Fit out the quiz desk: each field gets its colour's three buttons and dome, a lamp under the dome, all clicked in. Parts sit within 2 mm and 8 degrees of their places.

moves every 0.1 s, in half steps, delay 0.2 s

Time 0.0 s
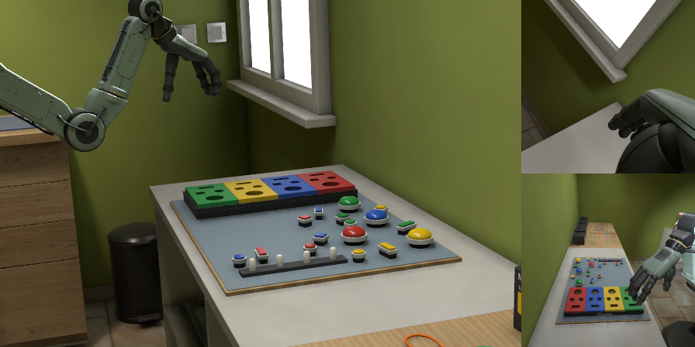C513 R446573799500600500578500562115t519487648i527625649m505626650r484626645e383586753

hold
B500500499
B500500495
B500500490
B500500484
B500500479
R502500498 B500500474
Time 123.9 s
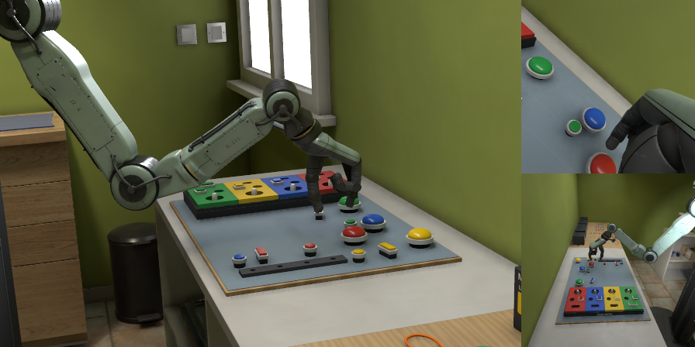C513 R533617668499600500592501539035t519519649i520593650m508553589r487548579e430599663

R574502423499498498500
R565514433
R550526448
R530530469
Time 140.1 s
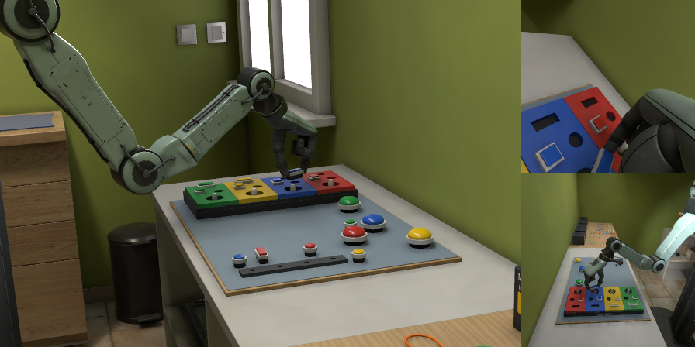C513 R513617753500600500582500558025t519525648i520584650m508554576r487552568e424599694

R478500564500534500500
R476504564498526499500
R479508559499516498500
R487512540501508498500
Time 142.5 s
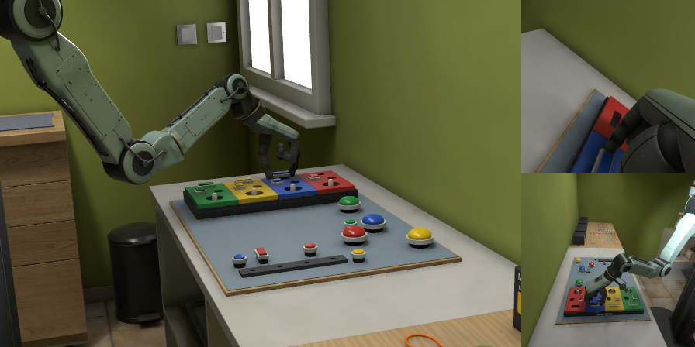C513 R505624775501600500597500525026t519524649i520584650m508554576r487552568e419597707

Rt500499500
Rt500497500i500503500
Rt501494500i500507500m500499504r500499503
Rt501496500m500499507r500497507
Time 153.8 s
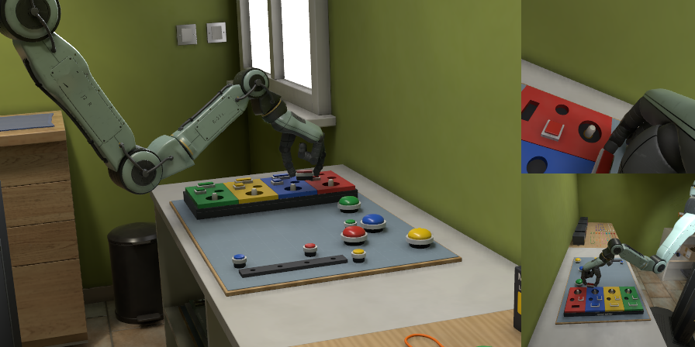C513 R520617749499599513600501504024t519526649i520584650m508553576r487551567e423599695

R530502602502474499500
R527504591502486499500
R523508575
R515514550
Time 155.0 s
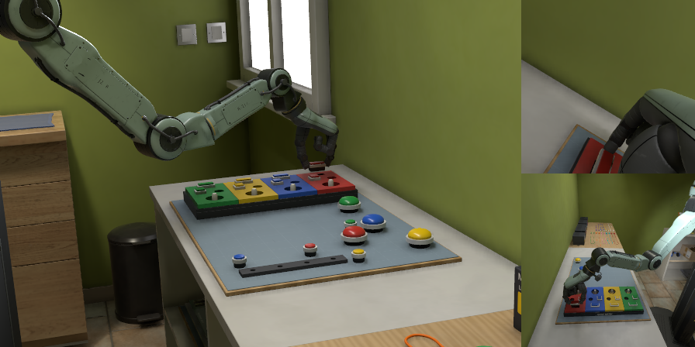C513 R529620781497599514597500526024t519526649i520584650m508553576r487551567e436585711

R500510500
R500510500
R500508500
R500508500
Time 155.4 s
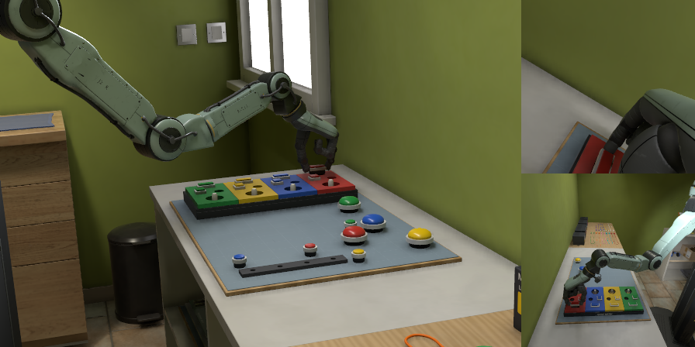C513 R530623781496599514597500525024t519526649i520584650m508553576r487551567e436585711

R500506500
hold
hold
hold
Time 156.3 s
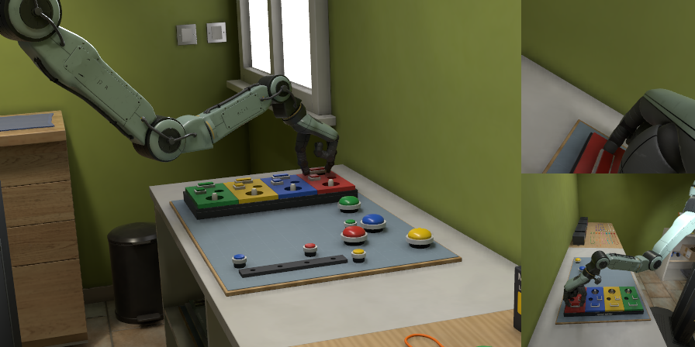C513 R530624781497599514597500525026t519525649i520584651m508554576r487552567e436586711

Rt500499500i500501500
Rt500497500i499503500
Rt501493500i500508500m500499504r500499503
Rt501495500i500506500m500500507r500499506
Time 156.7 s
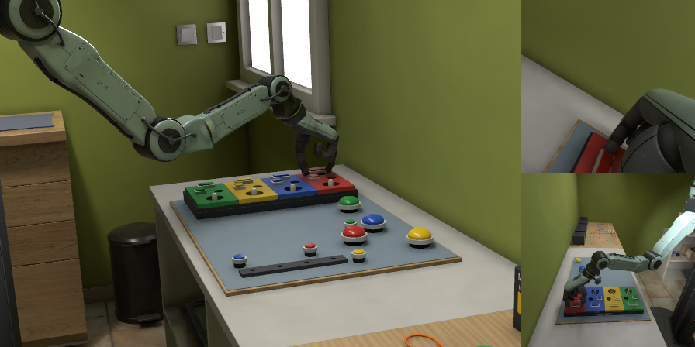C513 R530624781497599514597500525028t519523649i520586650m508553576r487551567e436586711

Rt500499500m500499508r500500508
R500496500m499500508r500499507
R500484500m499500506r500499506
R496472499498500501500t500501500
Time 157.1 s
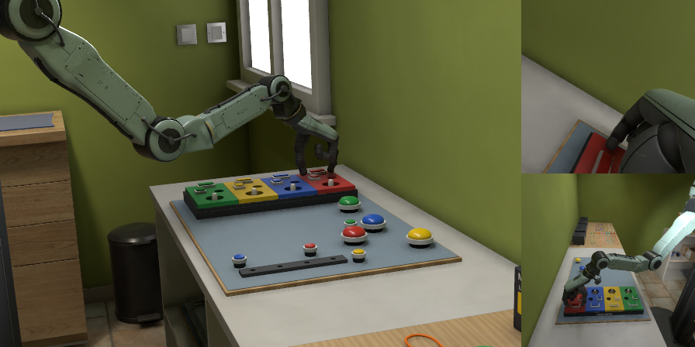C513 R530624781497599514597500525036t520518649i519593650m509552583r487550573e436586711

R483470495491500504500m500500502
R467478493483500508500
R460490493478498511500
R462498494478498511500
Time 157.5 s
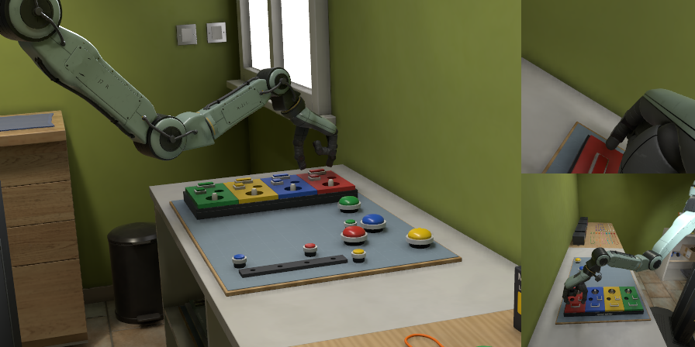C513 R528620781495599511597502525034t519519649i519593650m508552589r487549579e436585712

R478506496
R494514498495500503500
R501524498
R502526499
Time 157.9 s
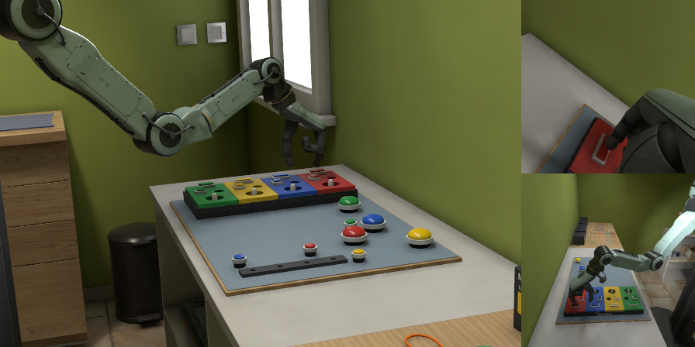C513 R520619779490599498596511525034t519519649i519593650m508552589r487549579e435584715

R501536498i500501500
R499544498i500502500
R499544498
R495540496i500506501
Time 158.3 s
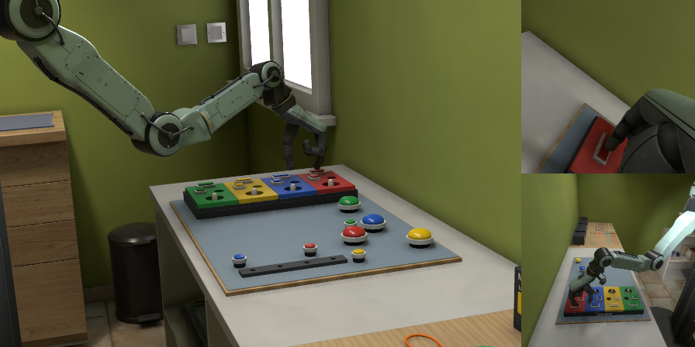C513 R521621779491600498596509525032t519519649i520590650m508552589r487549579e435584715

R492524498
R492510498i499508502
R494496498i499507502
R496486499i499506501
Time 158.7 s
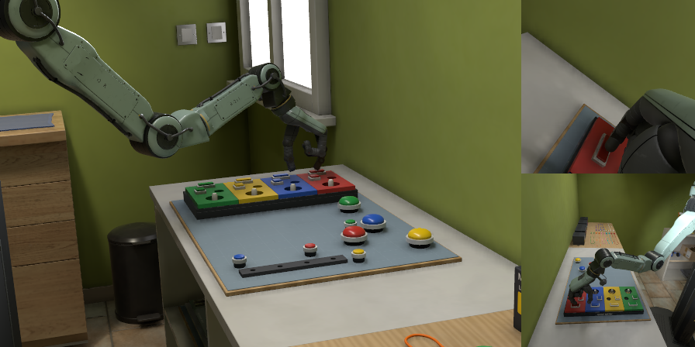C513 R521621779492600499597508525032t519520649i520589649m508552589r487549579e434585715

R498488499i500505500
R500492500i500498500
Ri500496500
hold
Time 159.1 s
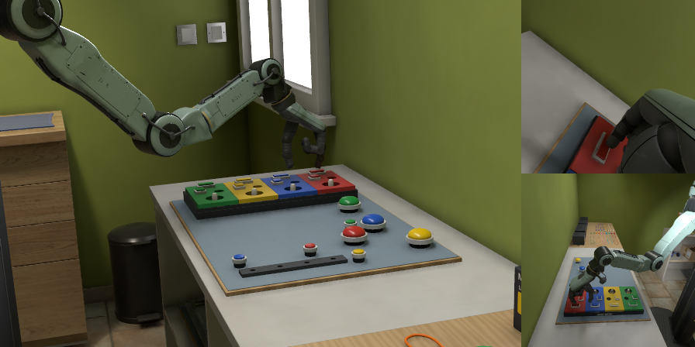C513 R520619779489599497596511525036t519520649i519597651m508552589r487549579e435584716

Ri500498499
R499498502
R499496502
R499504502501500498500
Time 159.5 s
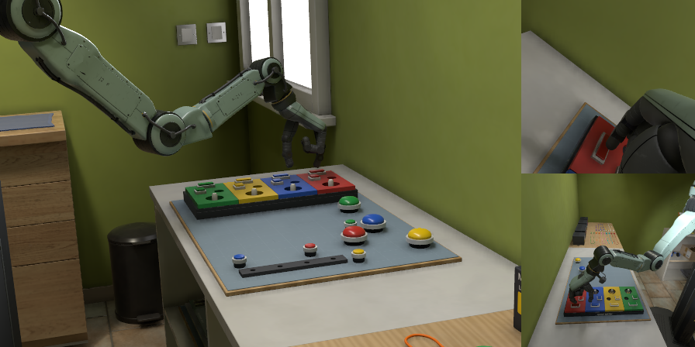C513 R520619779489599497596512525034t519520649i519593650m508552589r487549579e435583716

R500514500
R500526500
R502532499
R501538498
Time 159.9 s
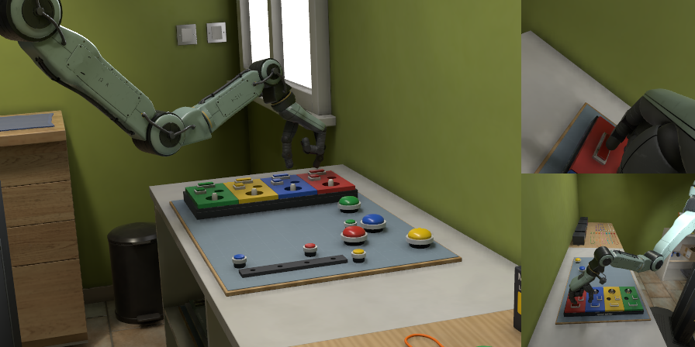C513 R520620779490599497596511525034t519520649i519592650m508552589r487549579e435584716

R501546498i500503501
R499548498i500505502
R494544498i500508503
R490528497i500510503
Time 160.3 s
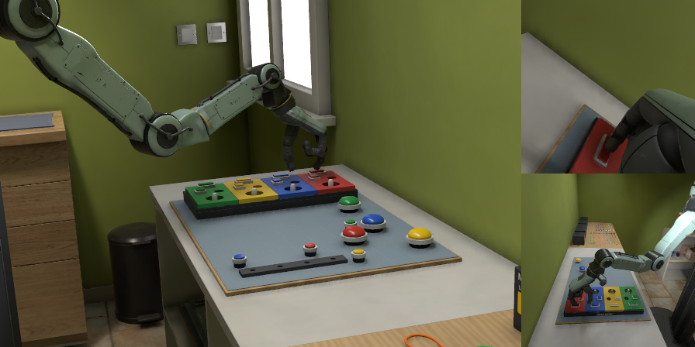C513 R522621779493600499597507525031t519520649i520587648m508552589r487549579e434584715

R490512497i500512503
R494498500
R496488501i500510501
R499488502i500507500
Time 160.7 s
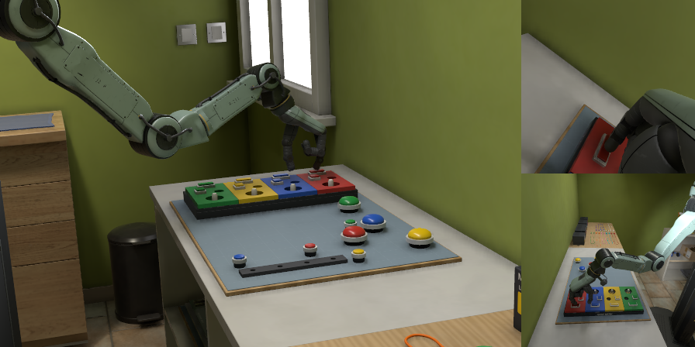C513 R521621779493600499597507525032t519520649i520590650m508552589r487549579e434585715

R500492500i500498499
Ri500494499
hold
R500500500
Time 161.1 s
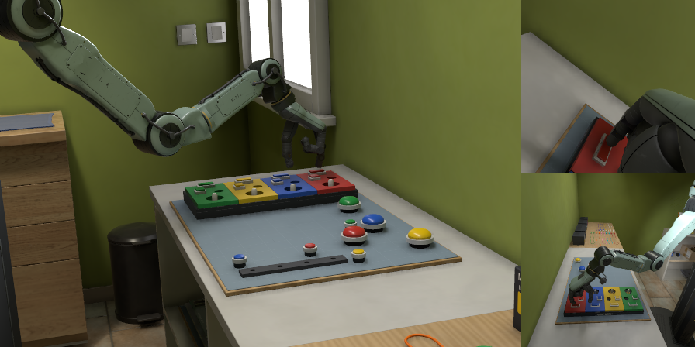C513 R520619779490599497596510525036t519520649i520598651m508552589r487549579e435584716

R500496500499500502500
R499494498
R501504498
R501518498
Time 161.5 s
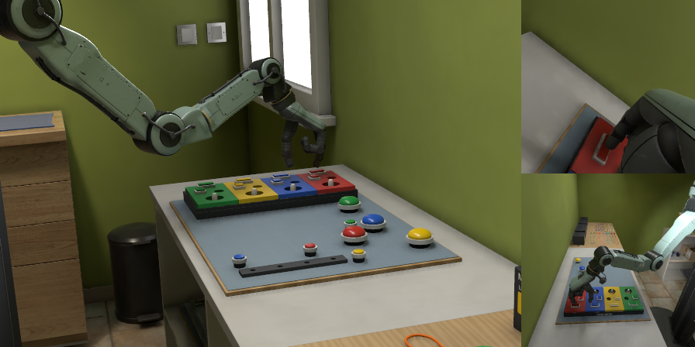C513 R520619779489599497596511525034t519520649i520593650m508552589r487549579e435583716

R502528499
R502534499
R501544498
R499554498
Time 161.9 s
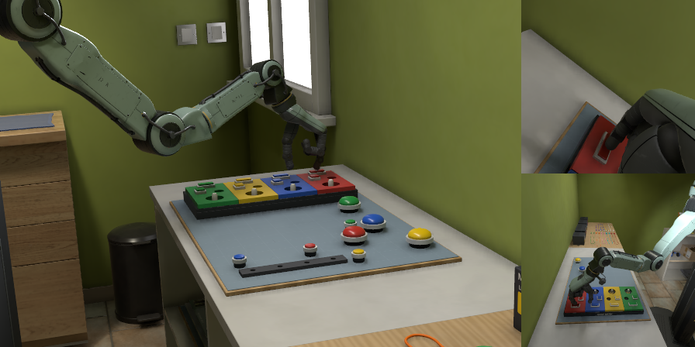C513 R521620779490599498596511525033t519520649i520591650m508552589r487549579e435583716

R497554497i499505501
R493550496i499508501
R490532497i499510502
R488514497i499511502
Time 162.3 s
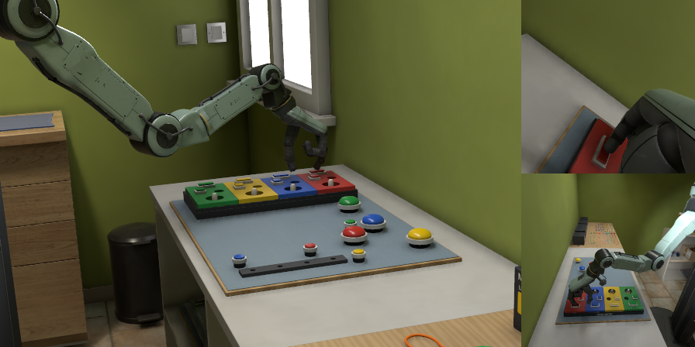C513 R522621779494600500597506525031t519520649i520586649m508552589r487549579e434584715

R492498498i499510502
R496488499i499509501
R498486499i500507501
Ri500498500
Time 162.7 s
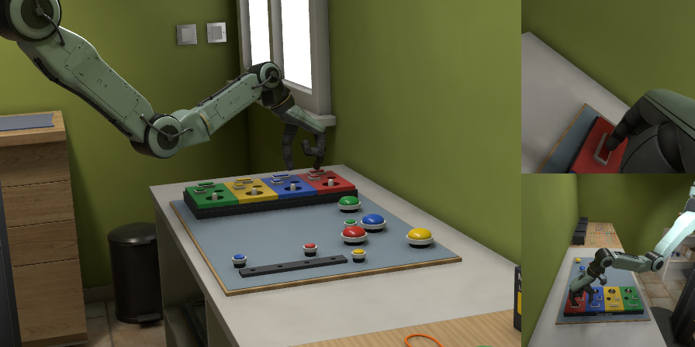C513 R520621779491600498596509525034t519520649i519593650m508552589r487549579e434585715

Ri501494499
hold
hold
R502498501i500499500
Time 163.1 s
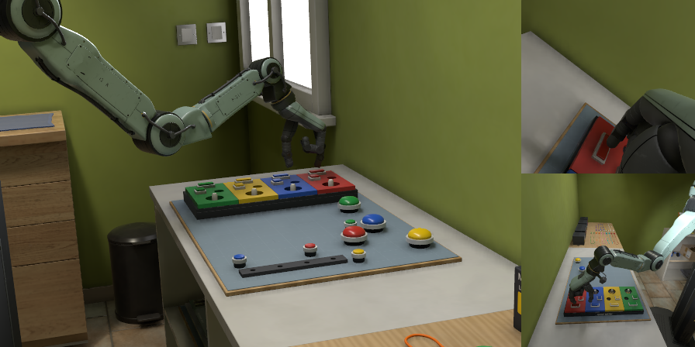C513 R520619779489599497596511525035t519520649i519595650m508552589r487549579e435583716

R499496502
R500504500
R500516500
R502528499
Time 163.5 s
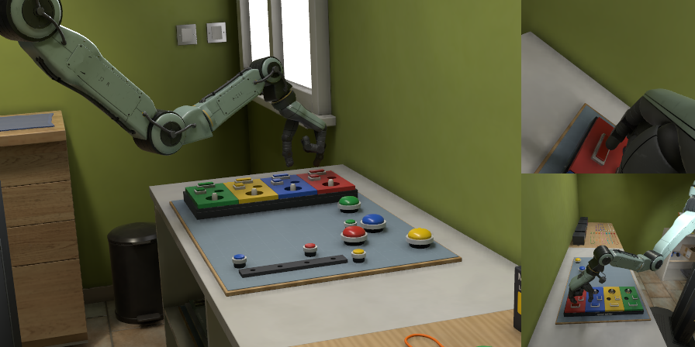C513 R520618779489599497596511525034t519520649i520593650m508552589r487549579e435583716

R502536499
R501544498
R499554498i499504501
R497554497i499506502
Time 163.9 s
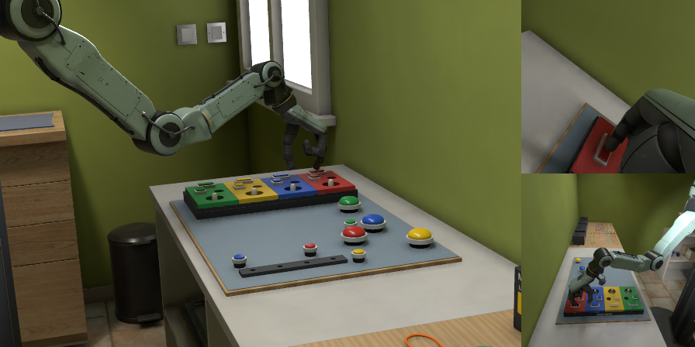C513 R521621779491600498596510525032t519520649i520589649m508552589r487549579e435583715

R495550496i499509502
R491532495i499511503
R488514497i499513503
R492500498i499512502
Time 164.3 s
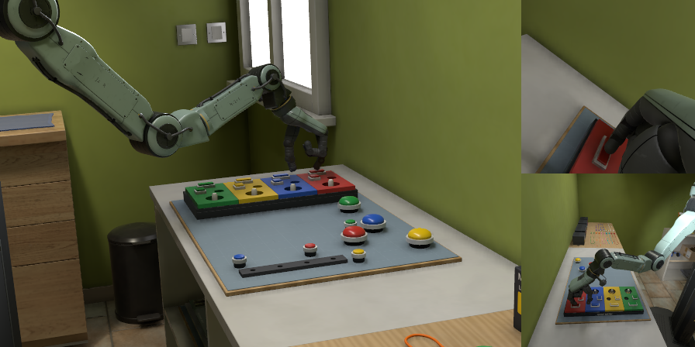C513 R522621779494600500597506525030t519520649i520585648m508552589r487549579e434584715

R496488499i500511501
R500488500
Ri500499500
Ri500494499
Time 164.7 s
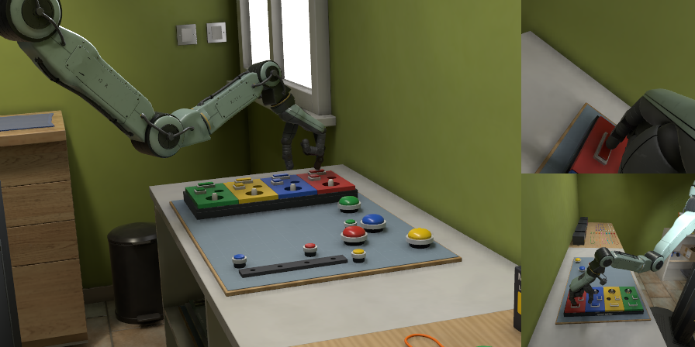C513 R520620779490599498596510525036t519520649i519597651m508552589r487549579e435584715

Ri500494499
Ri500496499
R501498498
R501490490
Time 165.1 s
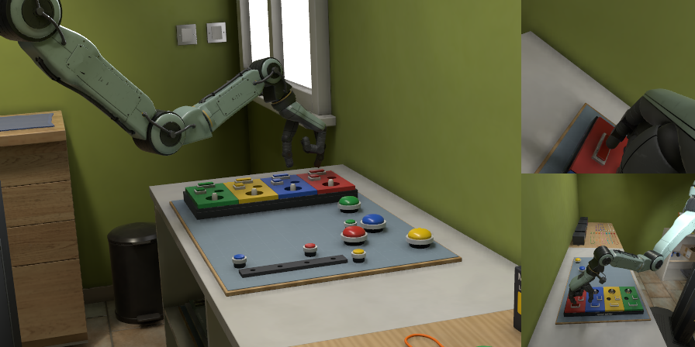C513 R520619779489599497596511525035t519520649i519594650m508552589r487549579e435583716

R505484476
R510488449500496500500
R518492422501492498500
R523496403502486499500
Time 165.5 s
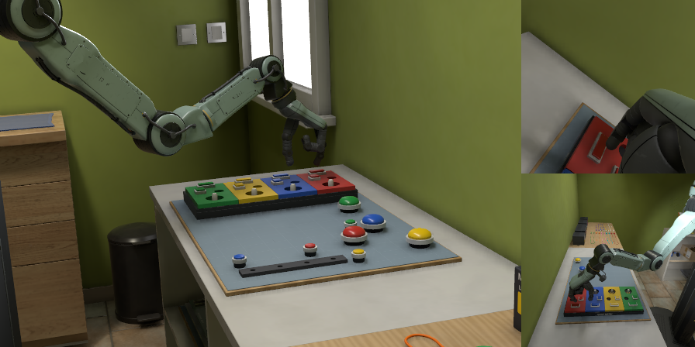C513 R521617777489599497596511525034t519520649i519593650m508552589r487549579e436584715

R525498397502478499500
R523500394501474496500
R523502394501472496500
R523502394503470497500
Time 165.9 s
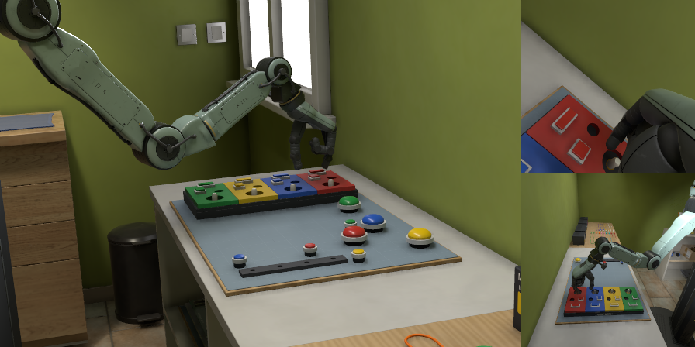C513 R525616757491600497593509536034t519520649i519593650m508552589r487549579e436589703

R523500394503468497500
R523500394503468497500
R523500394503468497500
R523500394503470497500
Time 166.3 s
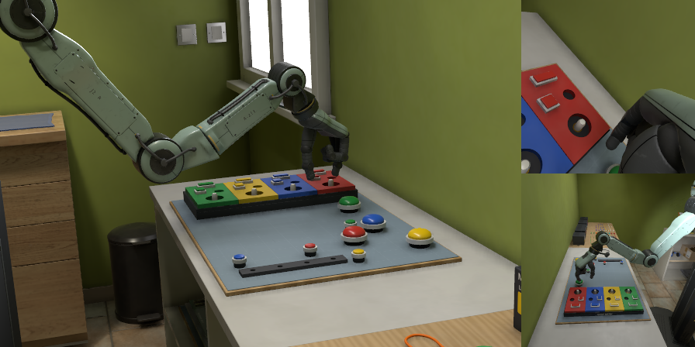C513 R531616734495600498583505556034t519520649i519593650m508552589r487549579e437593689

R525500397501472496500
R525504397501474496500
R522508398501478498500
R518520414500486500500
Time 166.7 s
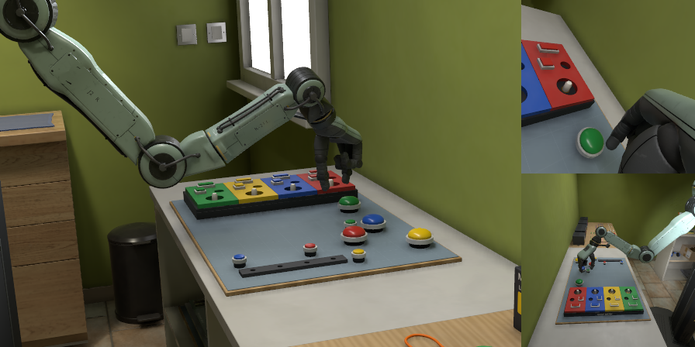C513 R536616710499600499567502574034t519520649i519593650m508552589r487549579e442592677

R516528434500494500500
R509530461500498500500
R502526484
R501516498
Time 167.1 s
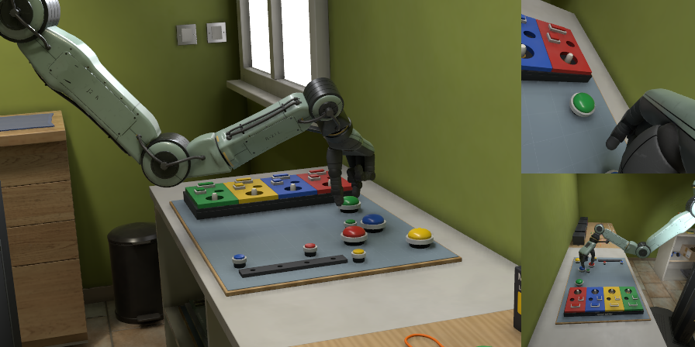C513 R540620691500600500558500581034t519520649i519593650m508552589r487549579e445589667

hold
hold
hold
R500508500t500503500i500497500
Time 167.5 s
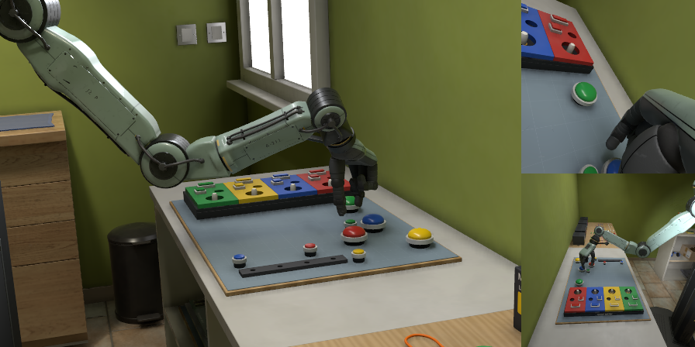C513 R541624689500600500558500582034t519520649i519593650m508552589r487549579e445589666

R500518500t500504500i500495500
R500526500t500504500
R500528500t500504500i500495500
R500526500t500504500i500496500
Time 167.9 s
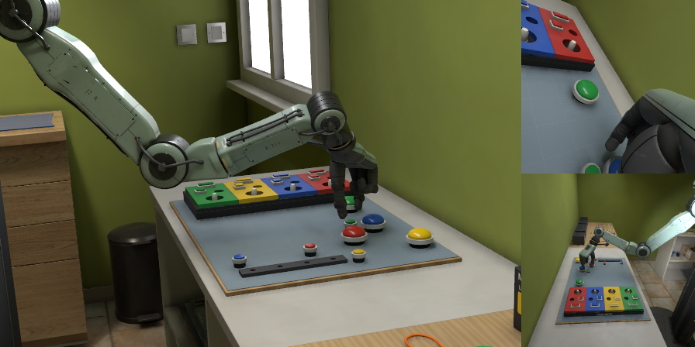C513 R541626689500600500558500581029t519522649i520589650m508552589r487549579e445590666

R500522500t500504500i500496500
R500518500t500505500i500496500
R500512500t500505500i500496500
R500506500t500505500i500495500
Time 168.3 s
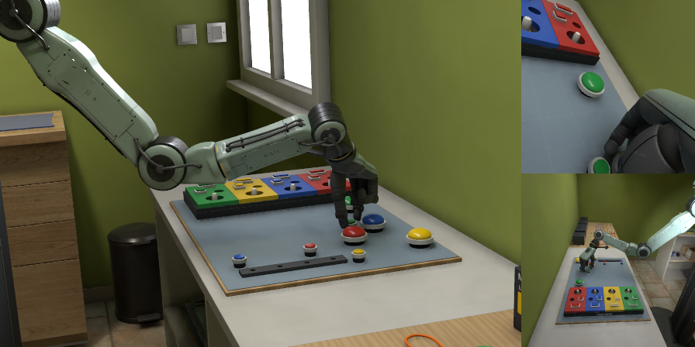C513 R541632689500600500558500581023t519527649i520585650m508552589r487549579e444590666

Rt500505500i500495500
Rt500505500i501495500
Rt500505500i501495500
Rt500502499i500498499
